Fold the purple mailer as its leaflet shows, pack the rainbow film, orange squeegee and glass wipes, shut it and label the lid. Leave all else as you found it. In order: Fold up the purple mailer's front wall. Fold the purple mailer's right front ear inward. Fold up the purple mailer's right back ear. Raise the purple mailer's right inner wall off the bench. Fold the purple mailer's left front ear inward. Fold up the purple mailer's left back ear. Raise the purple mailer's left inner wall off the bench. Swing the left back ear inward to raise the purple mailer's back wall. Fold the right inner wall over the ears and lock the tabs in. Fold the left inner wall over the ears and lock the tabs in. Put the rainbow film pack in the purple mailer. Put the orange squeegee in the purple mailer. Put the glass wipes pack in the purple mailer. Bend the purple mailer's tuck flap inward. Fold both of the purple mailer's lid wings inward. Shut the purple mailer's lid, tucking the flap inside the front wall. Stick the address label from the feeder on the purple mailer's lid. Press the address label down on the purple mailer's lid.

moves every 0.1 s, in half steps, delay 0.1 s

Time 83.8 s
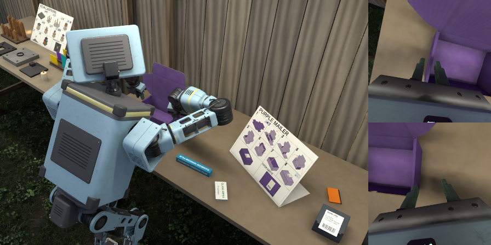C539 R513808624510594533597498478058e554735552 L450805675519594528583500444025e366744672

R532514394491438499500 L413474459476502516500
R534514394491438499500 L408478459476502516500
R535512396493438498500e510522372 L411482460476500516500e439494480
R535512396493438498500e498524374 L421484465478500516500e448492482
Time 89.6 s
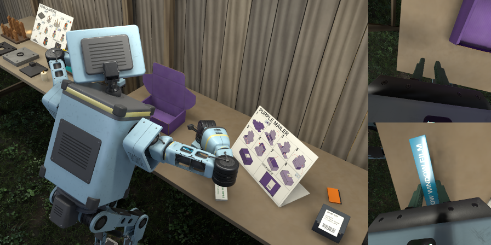C539 R531816564481597512554500584032e555754482 L419797660500600500582500443025e343741665

R441450589e535448619
R442450587500502500500e521440621
R444448584
R442448587
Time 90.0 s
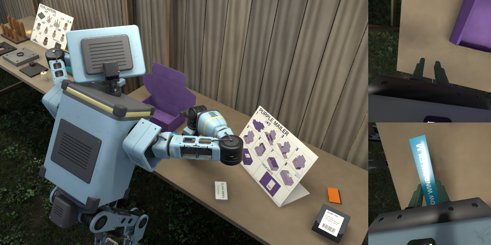C539 R519806581481597512555500584032e562743505 L419797661500600500582500443025e343741665

R442452587500500500500
R442456587
R441468589e475462607
R441486589e466472608
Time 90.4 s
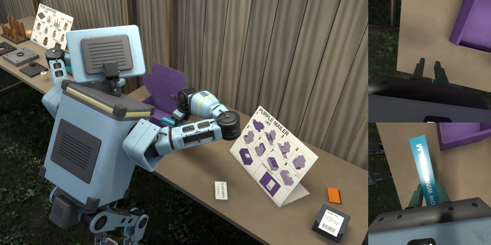C539 R507795600482598512555500583032e560733531 L419797660500600500582500443025e343741665

R440504592e462488607
R438520592500502500500e456500607
R439526594e450506603
R440528594e445514596
